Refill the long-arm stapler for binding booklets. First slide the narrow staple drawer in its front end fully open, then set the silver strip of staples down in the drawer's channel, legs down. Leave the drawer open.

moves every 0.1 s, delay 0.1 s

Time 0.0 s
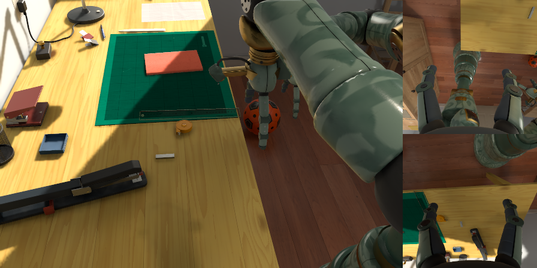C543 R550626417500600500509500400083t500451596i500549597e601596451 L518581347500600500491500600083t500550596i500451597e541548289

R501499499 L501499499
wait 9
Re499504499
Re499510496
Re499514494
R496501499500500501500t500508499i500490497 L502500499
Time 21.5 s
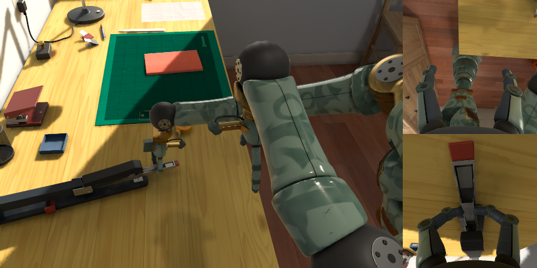C543 R470677410482598493532499405009t500488584i500509584e541629417 L518603347500600500491500600083t500550596i500451597e536578289

hold
hold
R502499499
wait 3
Ri500498499
Rt500501500i500499500
Rt500499500i500501500
Rt500496500i500503500
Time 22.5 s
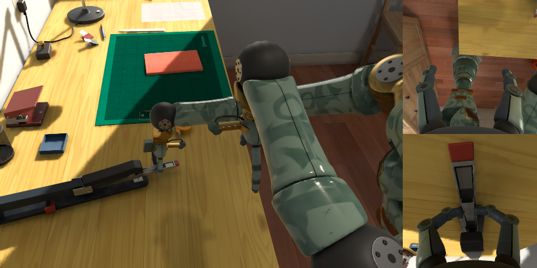C543 R470677410482598493532499405010t500488584i500509585e541629417 L518603347500600500491500600083t500550596i500451597e536578290

Rt500495500i500504500
hold
Rt500499500
Ri500503500
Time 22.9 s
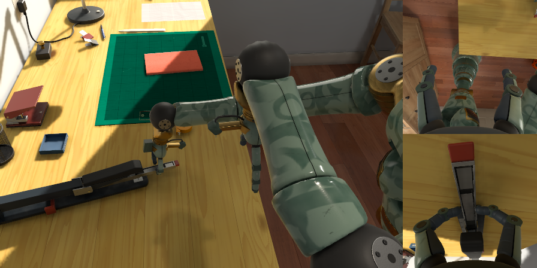C543 R470677410482598493532499405017t500484584i500512585e541629417 L518603347500600500491500600083t500550596i500451597e536578290

R502497499t500497500i500506500
R502489499t500486501i500515501
R504481501
R512475504
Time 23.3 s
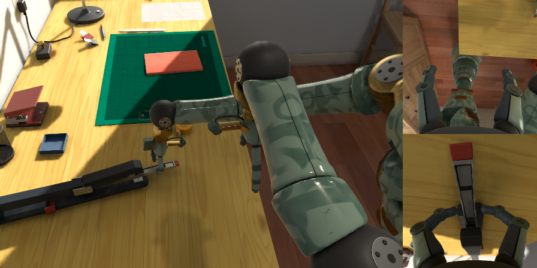C543 R471673411482598493532499405039t500474585i500524586e542628419 L518603347500600500491500600083t500550596i500451597e536578289

R520472506i500505500
R526471508500500499500
R527472509
R522477507
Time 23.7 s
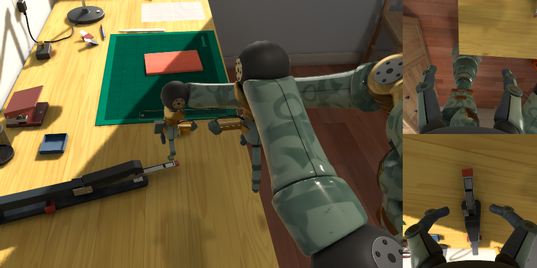C543 R481661414483598494532499405047t500470585i500528586e550627429 L518603347500600500491500600083t500550596i500451597e536578289

R516484504
R509491502
hold
hold
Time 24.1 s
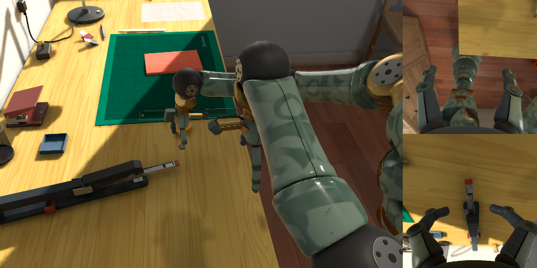C543 R485657415483598493532499405047t500470585i500528586e552626433 L518603347500600500491500600083t500550596i500451597e536578289

hold
hold
hold
hold
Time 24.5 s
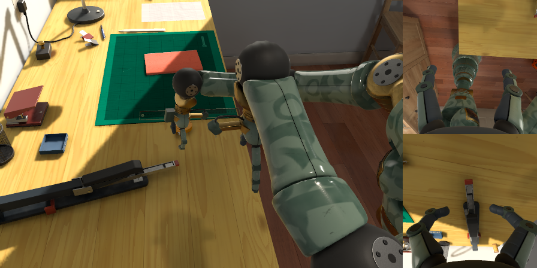C543 R485657415483598493532499405047t500470585i500528586e552626433 L518603347500600500491500600083t500550596i500451597e536578289

hold
hold
hold
hold
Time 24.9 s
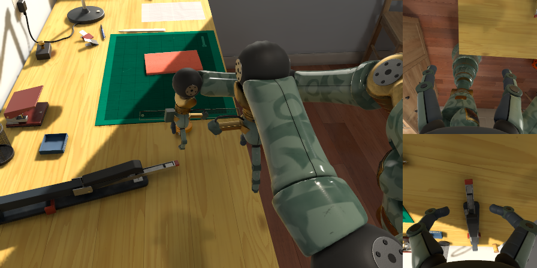C543 R485657415483598493532499405047t500470585i500528586e552626433 L518603347500600500491500600083t500550596i500451597e536578289

done
